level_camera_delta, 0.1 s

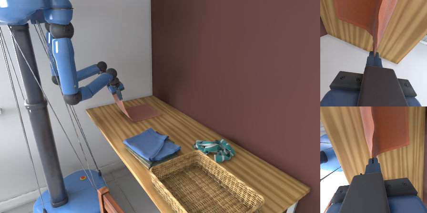R -296 581 1516, 13 92 37, 83 -30 46, 3. L -415 581 1730, 12 93 36, -79 31 -54, 3. Base. Camera 805, 0 39 92, 100 0 0

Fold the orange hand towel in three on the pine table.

R476520487498500505498 L477519486498500505499 B500500500
